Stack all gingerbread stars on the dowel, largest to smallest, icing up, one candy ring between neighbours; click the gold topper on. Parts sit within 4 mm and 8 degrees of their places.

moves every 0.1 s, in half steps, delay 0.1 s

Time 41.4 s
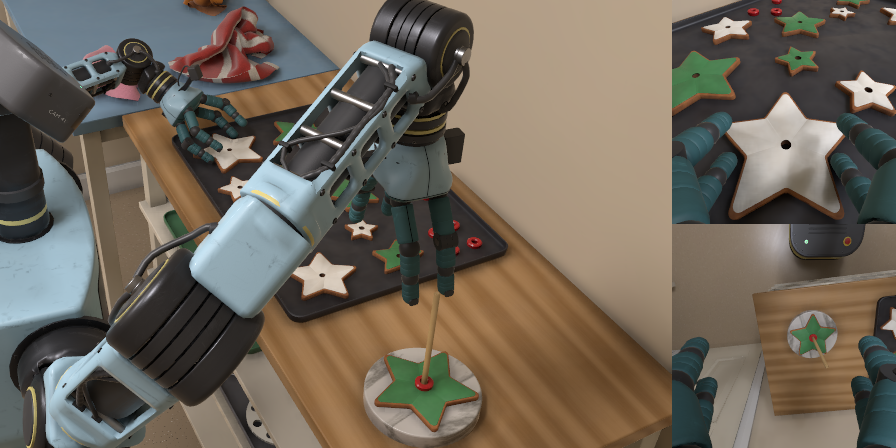C538 R520636417500600500464500593112t519434631i519566631m481566631r481434631e474618368 L456720599578553467462500408080t519548631i519452631m481452631r481548631e363690559

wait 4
L501498496
hold
L499498494
Lm500499500
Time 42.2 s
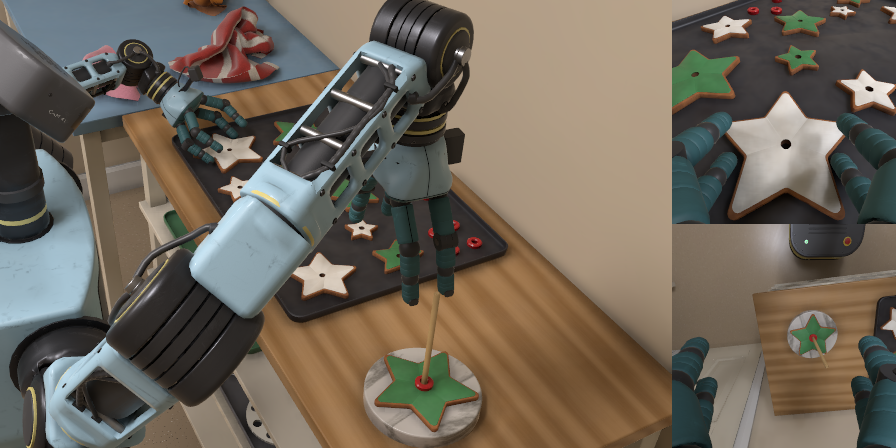C538 R520636417500600500464500593112t519434631i519566631m481566631r481434631e474618368 L456721599578553468462500408080t519548631i519452631m481452631r481548631e363690559

hold
L500498497
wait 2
Lm500507500r500492500
Lm500514500
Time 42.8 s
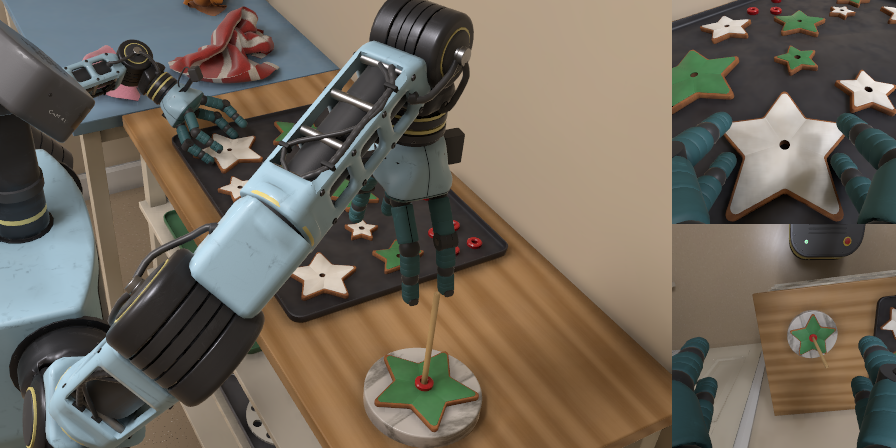C538 R520636417500600500464500593112t519434631i519566631m481566631r481434631e474618368 L456721598578553468462500408080t519548631i519452631m481451631r481548631e362690559

Lm500517500
Lm500517499r500495500
Lm500517499r500490500
Lm500516499r500486500
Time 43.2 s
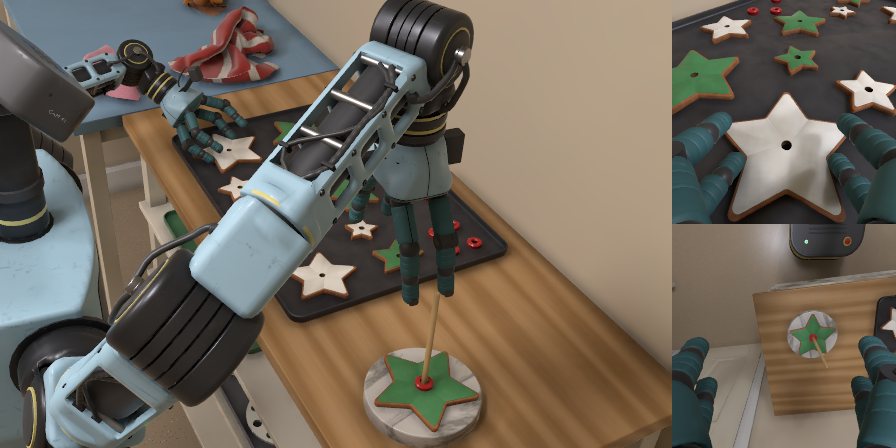C538 R520636417500600500464500593112t519434631i519566631m481566631r481434631e474618368 L456721598578553468462500408080t519548631i519452631m481460631r481546631e362690559

hold
hold
Lm500514499
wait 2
L500476497e501506498
L501450496
L502412497
L502382497500498500500
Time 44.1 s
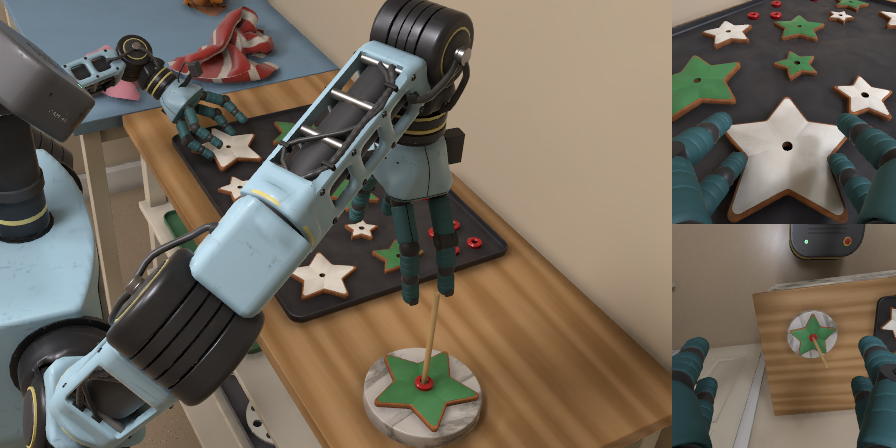C538 R520636417500600500464500593112t519434631i519566631m481566631r481434631e474618368 L456717598578553468462500407080t519548631i519452631m481460631r481546631e362691558

L501362496
L504356488501496498500e512478514
L516368462e510486510
L531388433501496498500e508496506
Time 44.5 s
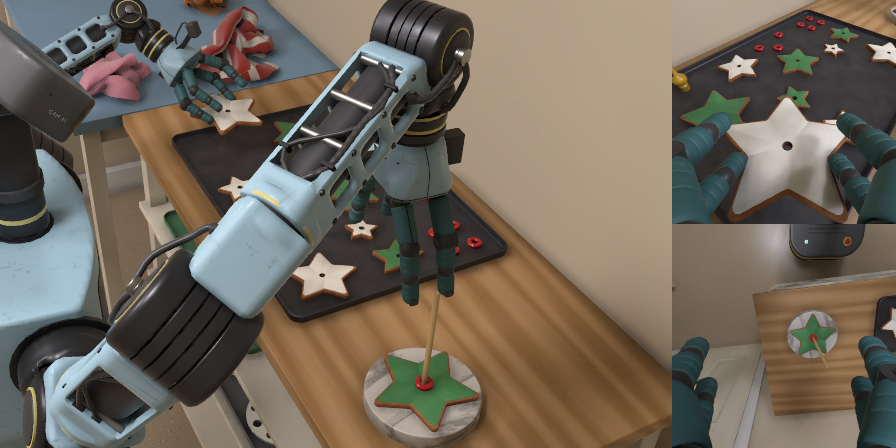C538 R520636417500600500464500593112t519434631i519566631m481566631r481434631e474618368 L457696598579553469463500407080t519548631i519452631m481460631r481546631e363687560

L546420402
L558448381500496500500
L563466370498496499500
L565476364498496499500
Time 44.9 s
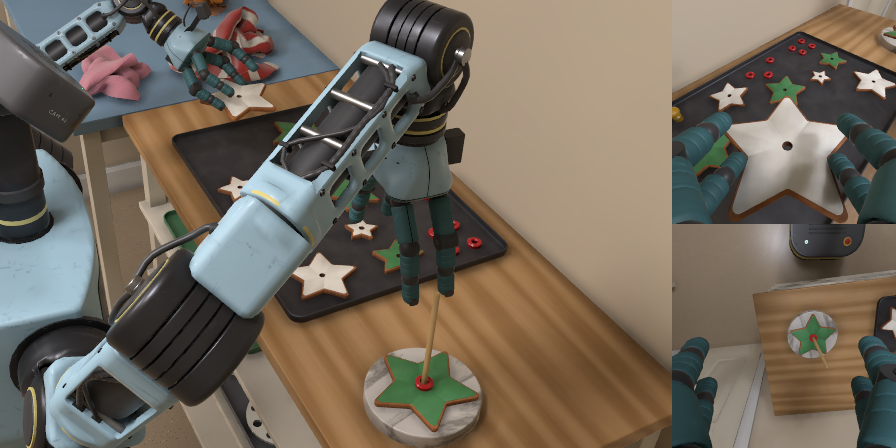C538 R520636417500600500464500593112t519434631i519566631m481566631r481434631e474618368 L464684583579554471466500406080t519548631i519452631m481460631r481546631e364687560

L565480364e504490505
L567480362498498499500e513484512
L567480362500498497500e526476519
L567480362500496497500e539466525
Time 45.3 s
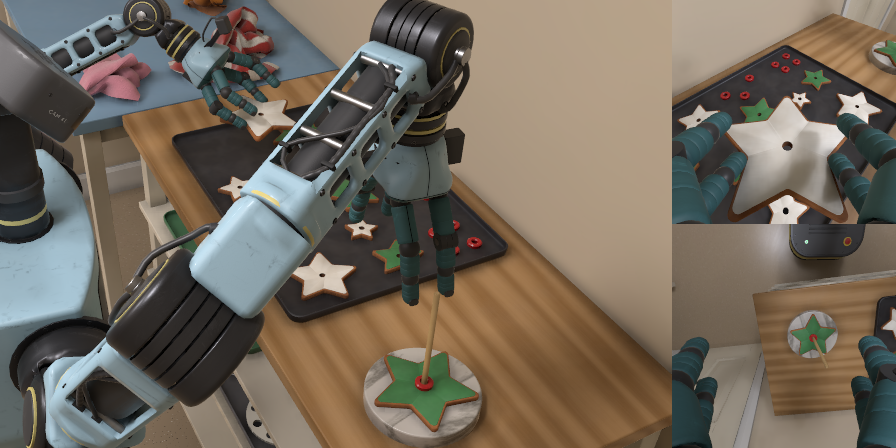C538 R520636417500600500464500593112t519434631i519566631m481566631r481434631e474618368 L475680563580554473468500405080t519548631i519452631m481460631r481546631e364685561

L567480362
L567480362498496499500
L565480361
L565482361498496499500
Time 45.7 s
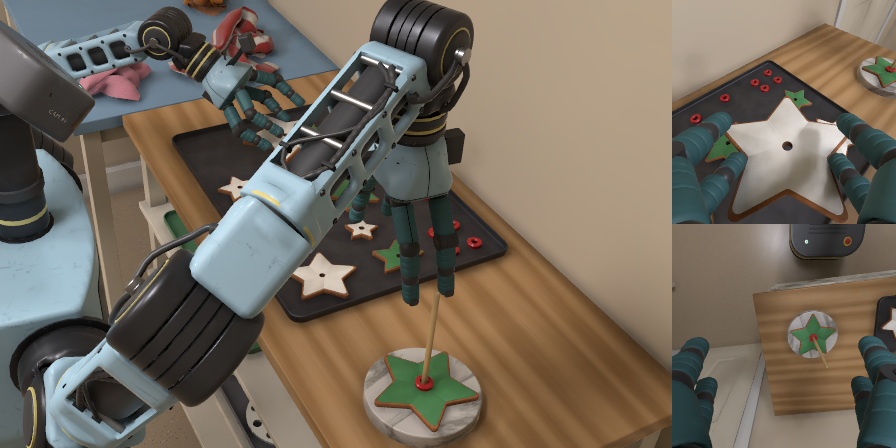C538 R520636417500600500464500593112t519434631i519566631m481566631r481434631e474618368 L486677542581554476471500404080t519548631i519452631m481460631r481546631e371679565

L565480364
L565482364500496497500
L567480362e624406506
L567480362500496497500e634400489
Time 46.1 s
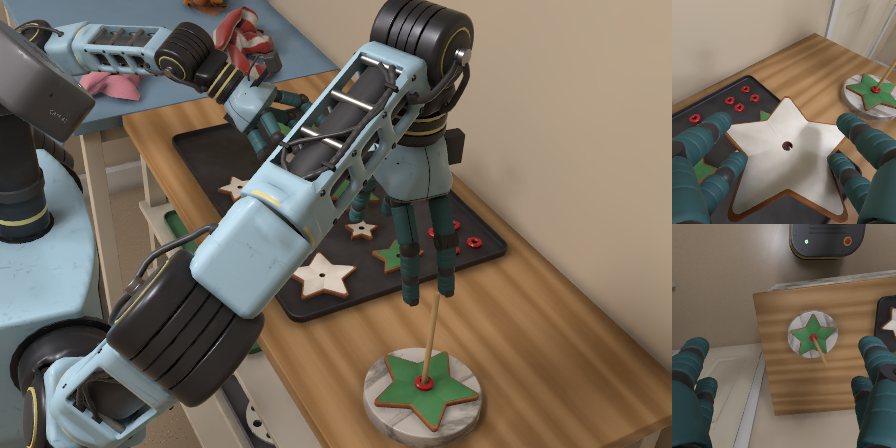C538 R520636417500600500464500593112t519434631i519566631m481566631r481434631e474618368 L497674521581554478473500404080t519548631i519452631m481460631r481546631e386666570

L567480362e639400472
L565482364498496499500e639404455
L565482364
L565480364498496499500
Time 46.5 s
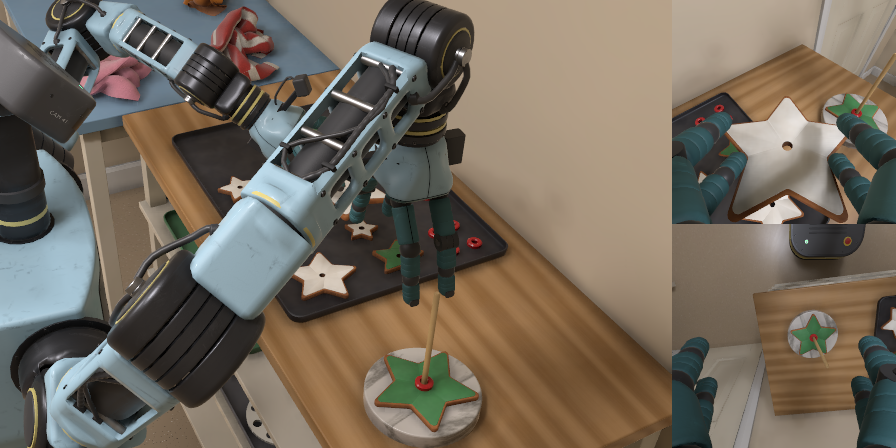C538 R520636417500600500464500593112t519434631i519566631m481566631r481434631e474618368 L508671500582554479475500403080t519548631i519452631m481460631r481546631e407650567

L567480365
L567482365500496497500e623440400
L568486364e615452391
L567492362500496497500e607460382
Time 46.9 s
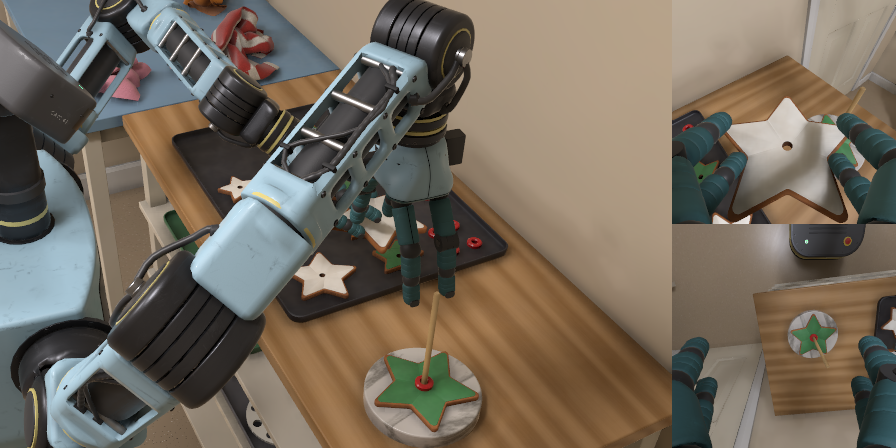C538 R520636417500600500464500593112t519434631i519566631m481566631r481434631e474618368 L519669479582554481478500403080t519548631i519452631m481460631r481546631e428639555

L567498365e599476376
L563504370501496498500
L556506387
L544506408
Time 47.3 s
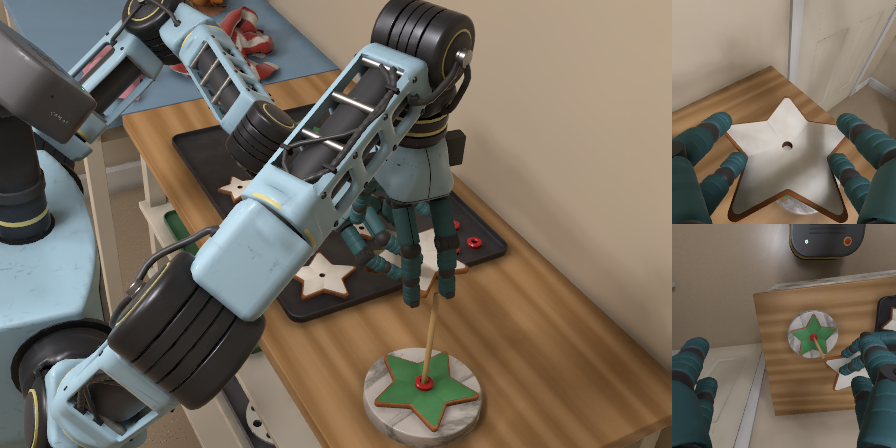C538 R520636417500600500464500593112t519434631i519566631m481566631r481434631e474618368 L529668458583554483480500402080t519548631i519452631m481460631r481546631e444634536

L529504442
hold
hold
hold
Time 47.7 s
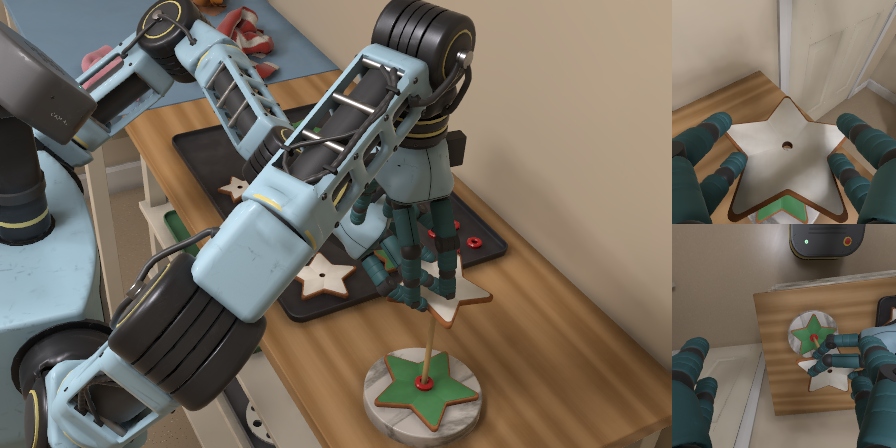C538 R520636417500600500464500593112t519434631i519566631m481566631r481434631e474618368 L534669448583554483480500402080t519548631i519452631m481460631r481546631e451634524

hold
hold
hold
hold
L495500504
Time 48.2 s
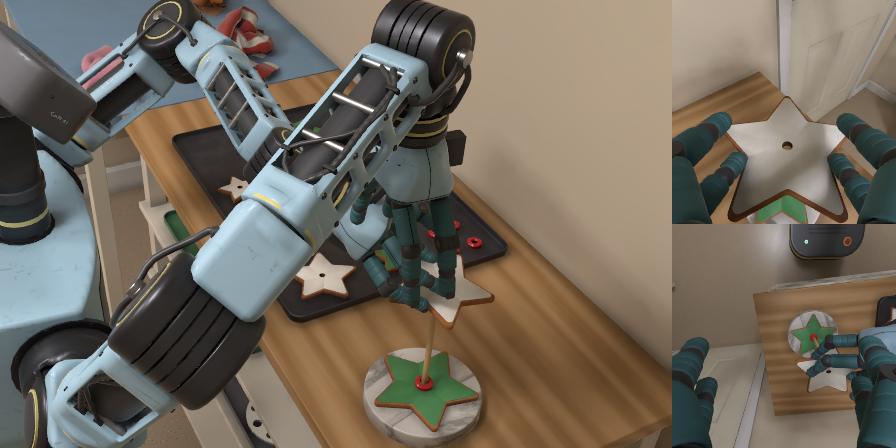C538 R520636417500600500464500593112t519434631i519566631m481566631r481434631e474618368 L534669448583553483480500402080t519548631i519452631m481460631r481546631e451634524

hold
L496498505
hold
hold
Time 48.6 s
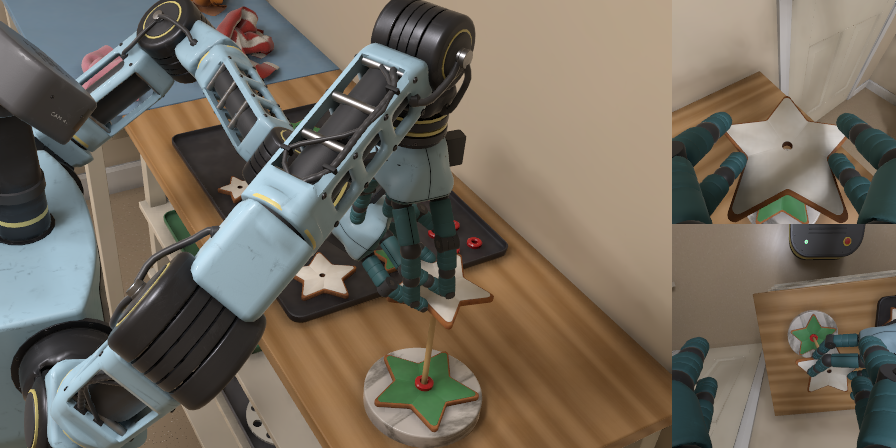C538 R520636417500600500464500593112t519434631i519566631m481566631r481434631e474618368 L534669448583553483480501402080t519548631i519452631m481460631r481546631e451634524

hold
L496500502
L496504502497500498500
L496508505498500496500
L495510506496500495500
L495512506
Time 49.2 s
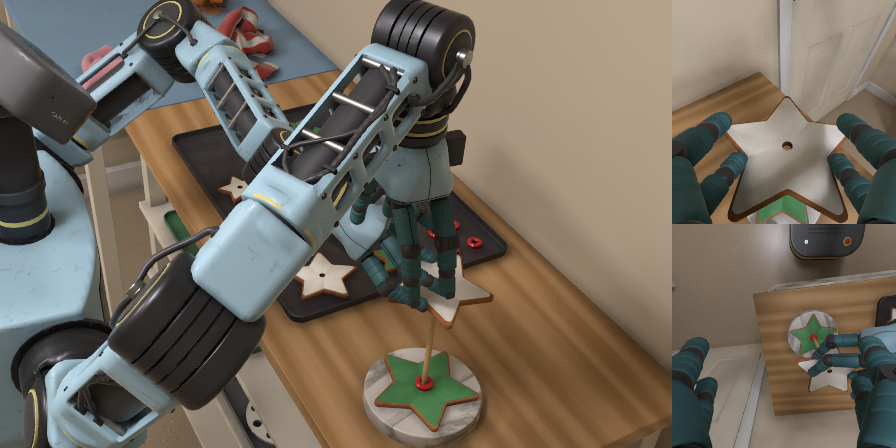C538 R520636417500600500464500593112t519434631i519566631m481566631r481434631e474618368 L534670449583552483480500402080t519548631i519452631m481460631r481546631e451635525

L496512505500500497500
L498512503
L499514502
L497514500
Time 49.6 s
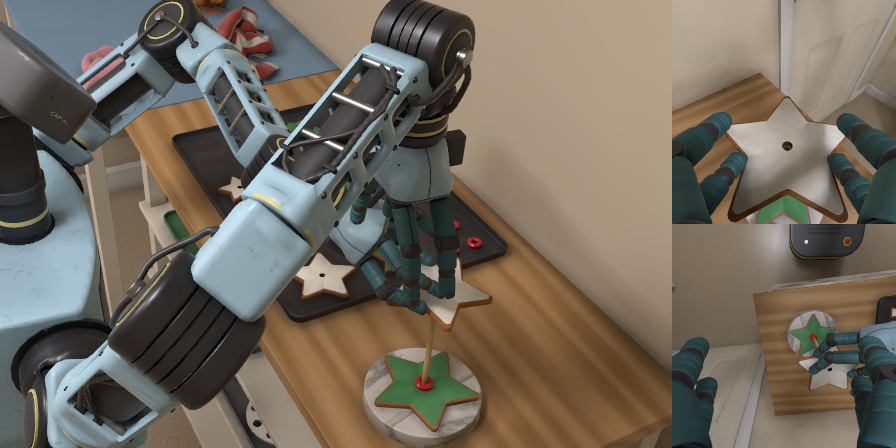C538 R520636417500600500464500593112t519434631i519566631m481566631r481434631e474618368 L534672449584551483480500402080t519548631i519452631m481460631r481546631e451635526

hold
hold
hold
hold
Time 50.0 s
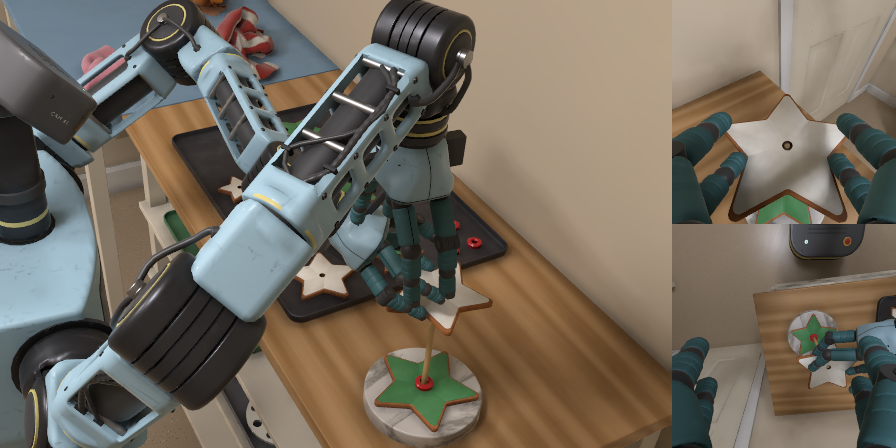C538 R520636417500600500464500593112t519434631i519566631m481566631r481434631e474618368 L534674449584551483480500402080t519548631i519452631m481460631r481546631e452636526

L497516500
L497536500
L497568500500500503500
L499592502501500506500e522530494
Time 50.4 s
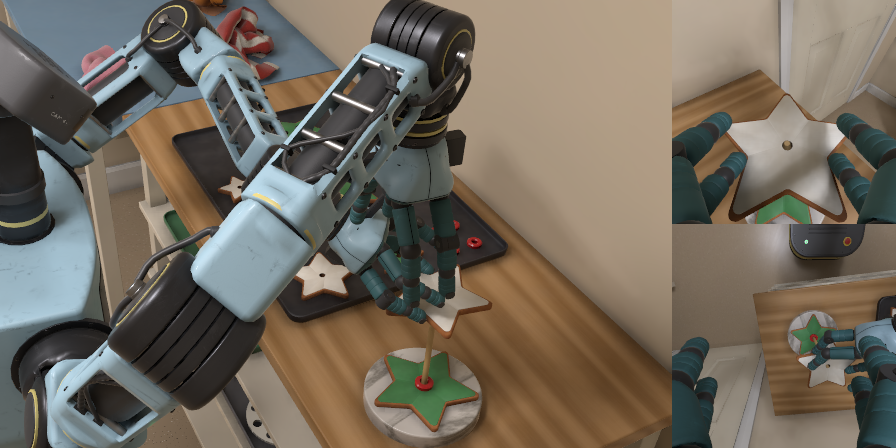C538 R520636417500600500464500593112t519434631i519566631m481566631r481434631e474618368 L534676449584551483480500402080t519548631i519452631m481460631r481546631e452637526

L497612500
L496622502
L496624502
L496620502
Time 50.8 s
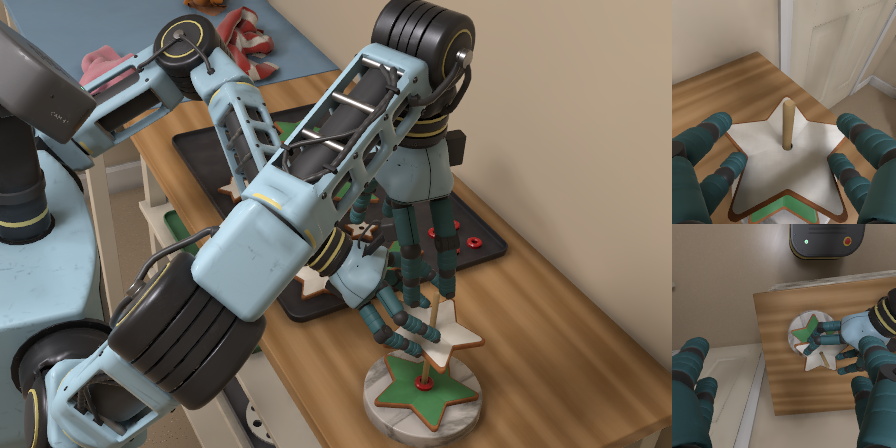C538 R520636417500600500464500593112t519434631i519566631m481566631r481434631e474618368 L535692449583553483480500402080t519548631i519452631m481460631r481546631e456642525

L494600501
L494578501e519540492
L494548501
hold
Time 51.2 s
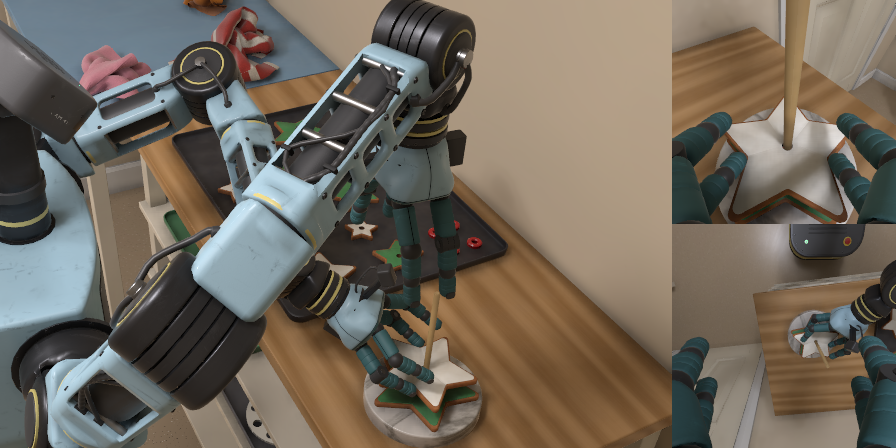C538 R520636417500600500464500593112t519434631i519566631m481566631r481434631e474618368 L535709449583553483480500402080t519548631i519452631m481460631r481546631e460652524

hold
hold
hold
Lm500500499r500493500
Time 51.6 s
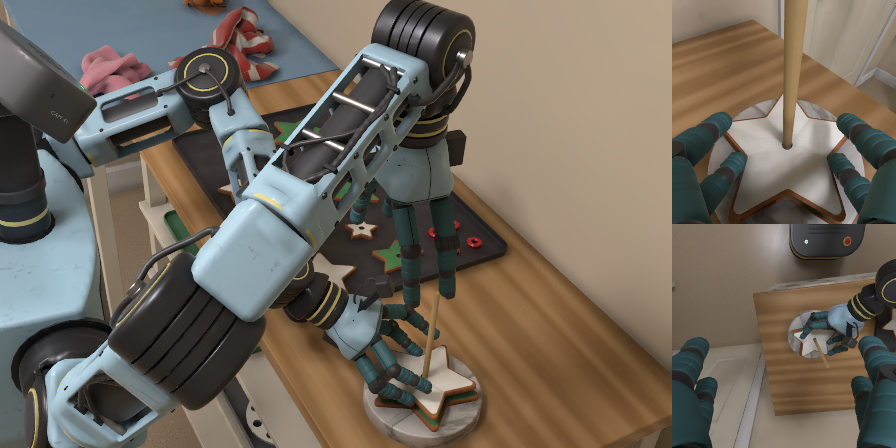C538 R520636417500600500464500593112t519434631i519566631m481566631r481434631e474618368 L534712449583553483480500402080t519548631i519452631m481460631r481546631e461653523

Lm500501500r500501500
Lt500502500i500498500m500498500r500502500
Lt500505500i500495500m500497501r500505500
Lt500510500i500489500m500486501r500511500
Lt500516500i500488501m500480501r500516501
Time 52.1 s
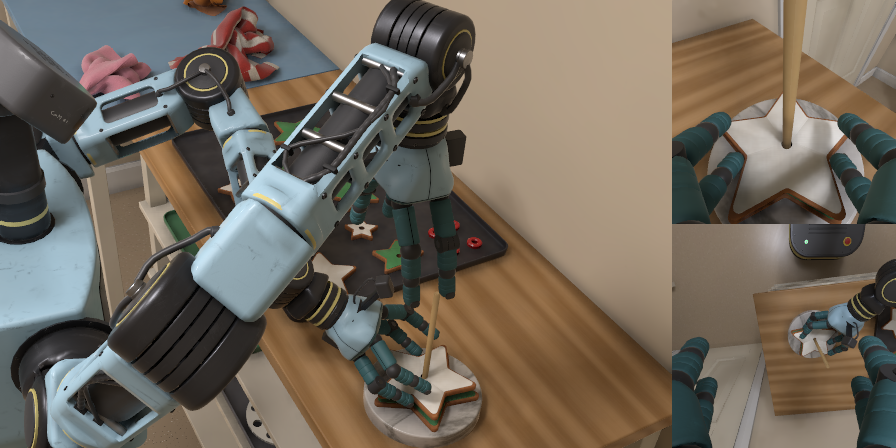C538 R520636417500600500464500593112t519434631i519566631m481566631r481434631e474618368 L534712449583553483480500402083t519550631i519450631m481457631r481548631e461653523

Lr500513500
Lt500507500i500491499m500488499r500509500
Lt500502500i500494499m500493499r500505499
L493488502t500488500i500510499m500509499r500489500
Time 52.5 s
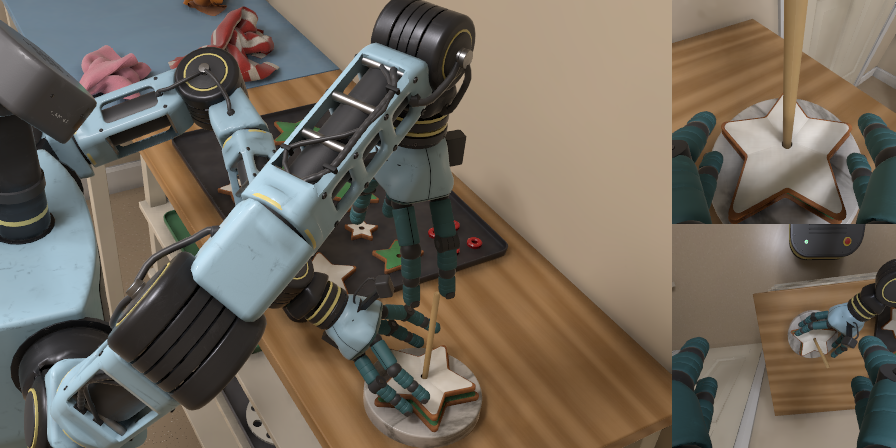C538 R520636417500600500464500593112t519434631i519566631m481566631r481434631e474618368 L534712449583553483480500402111t519566631i519438632m481438632r481563631e461653524

L482470504i500511500m500510499r500488500
L459456514502500501500t500489499i500511499m500510499
L427454527500498503500t500490499i500510499m500509499r500490499
L421464555501496506500t500488497i500511498m500511499r500490499
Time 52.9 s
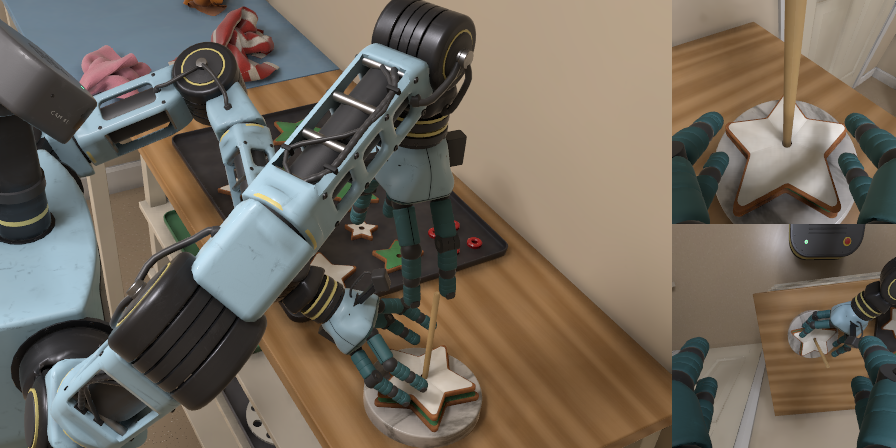C538 R520636417500600500464500593112t519434631i519566631m481566631r481434631e474618368 L532709450583553483480500402092t519554631i519446631m481446631r481554632e460650525

L440482590500494510500t500487491i500512492m500511494r500489494e446472577
L471498618500492513500t500484484i500514486m500512488r500488487e439482587
L496508635501490516500t500485484i500516483m500517482r500483482
L512514640501490518500t500488488i500513486m500514485r500486485
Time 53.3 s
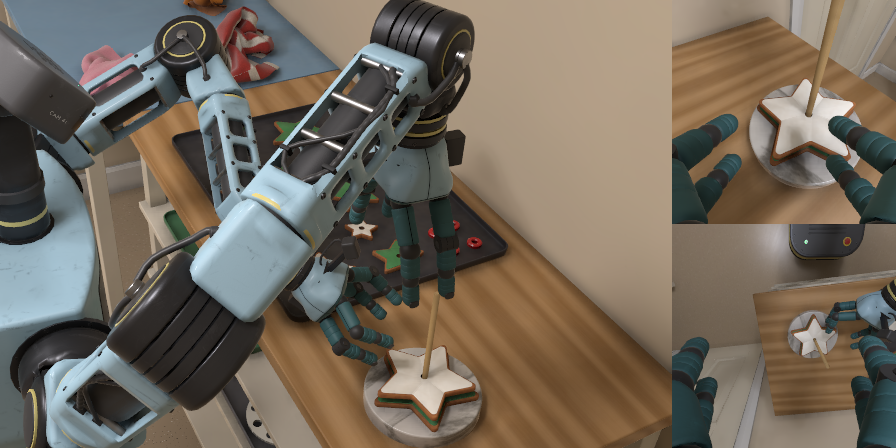C538 R520636417500600500464500593112t519434631i519566631m481566631r481434631e474618368 L522705461581556485482499402062t519538623i519460625m481458627r481542627e452646536

L518516642501488518500t500491493i500510490m500511489r500489489
L521516641501488518500t500492496i500509494m500509493r500491493e440502563
L523516643501488518500t500493498i500508497m500508496r500492496e443500552
L523516643501488518500t500497499i500502498m500507498r500495498e447500543
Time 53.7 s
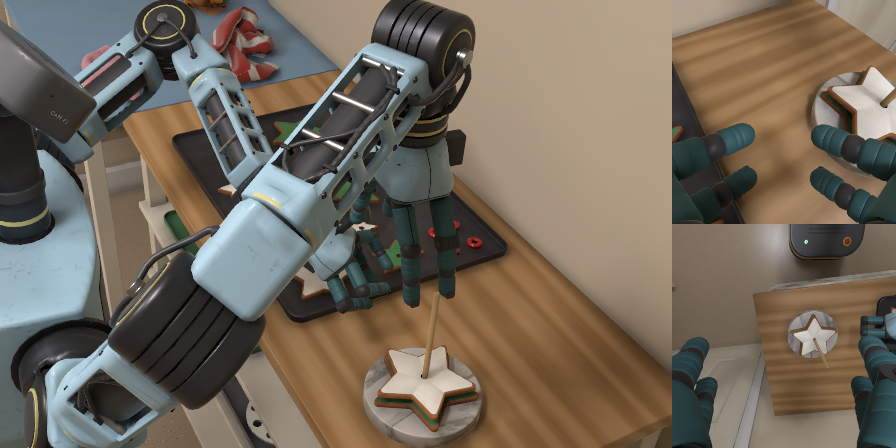C538 R520636417500600500464500593112t519434631i519566631m481566631r481434631e474618368 L525708483576564490488498401033t519524610i519474611m481473611r481526611e442646548

L523516643500488520500t500498499i500504499m500503499r500496499
L523516643500486520500t500498499i500503499m500502499r500498499
L523516643500486520500t500496498i500507497m500505497r500495497
L523516643503486520500t500499500i500502499m500502499r500498499
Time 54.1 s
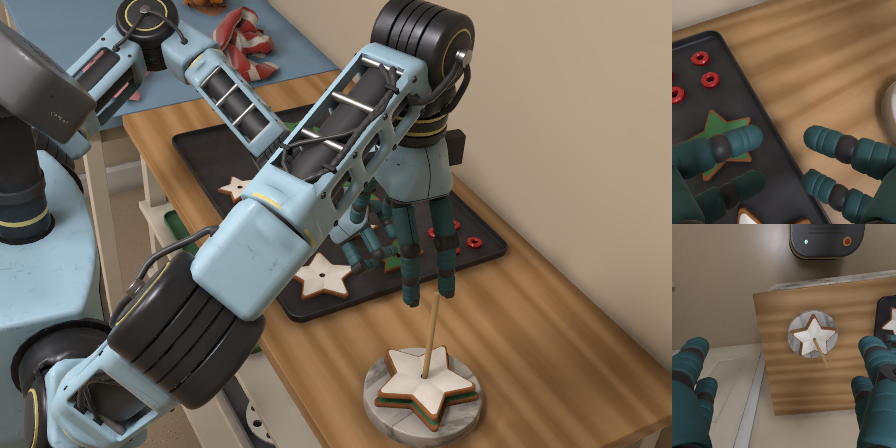C538 R520636417500600500464500593112t519434631i519566631m481566631r481434631e474618368 L529710506570571494494498400024t519520609i519479609m481479609r481521609e434646555

L523516643503488520500i500500501m500501501r500499501
L523516643501488518500m500499501
L523516643501488518500i500499501
L521516641502488517500e508524506
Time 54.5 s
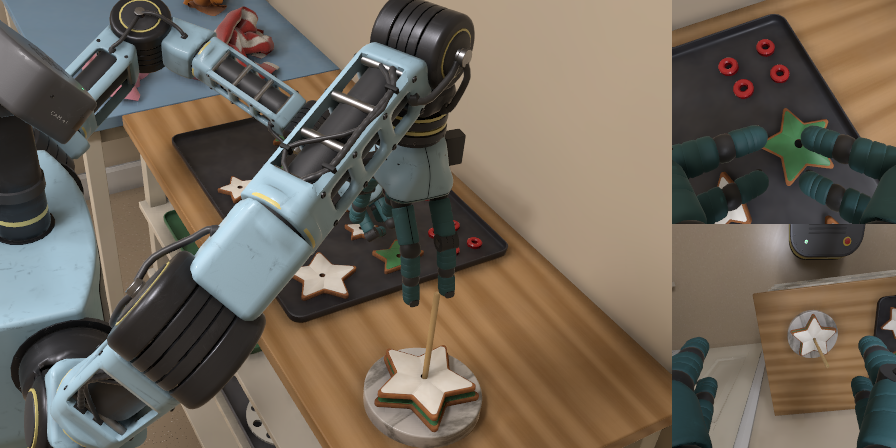C538 R520636417500600500464500593112t519434631i519566631m481566631r481434631e474618368 L533714529562579499501498400021t519518609i519481609m481481609r481519609e431650559

L521518641502488517500
L521518641502488517500
L521516641502490514500
L518516632503492512500
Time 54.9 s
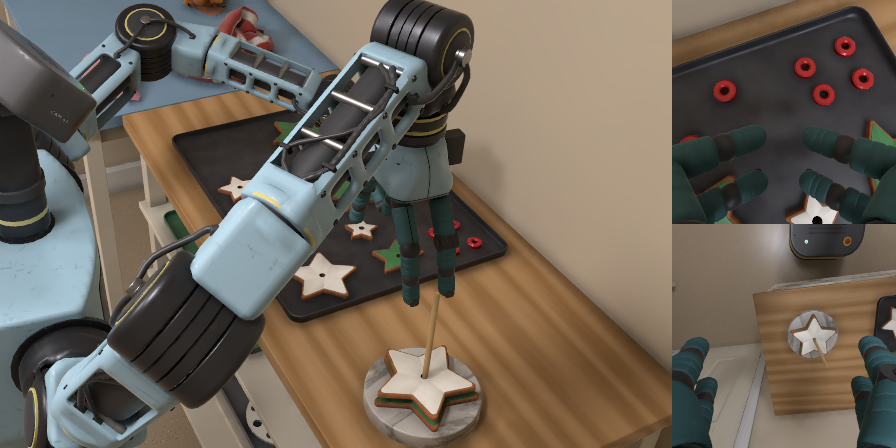C538 R520636417500600500464500593112t519434631i519566631m481566631r481434631e474618368 L536717551554584503508498400021t519518609i519481609m481481609r481519609e432654560

L515512612503494510500
L511508581
L505504546
hold
